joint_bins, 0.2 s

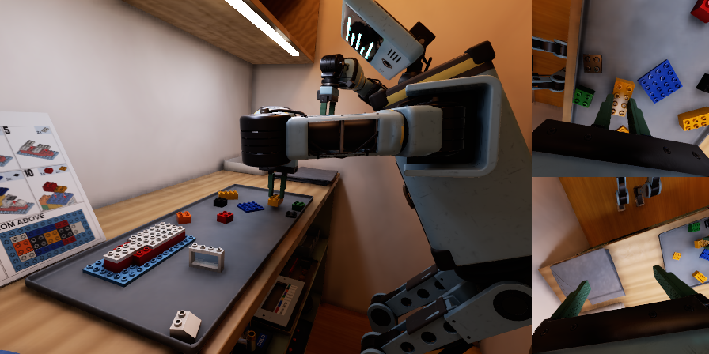R joints 151 46 -90 113 -59 102 -110, 402 -201 1125, -1 0 -100, 0 100 0, 110. L joints 111 38 -84 115 85 -94 -5, 446 142 891, 0 0 -100, 99 15 0, 25. Torso joints 388. Camera 115 890 1125, 43 -87 -22, -89 -46 6

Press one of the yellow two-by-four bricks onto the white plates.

128 128 128 128 128 128 128 255 130 149 135 127 133 124 139 34 128
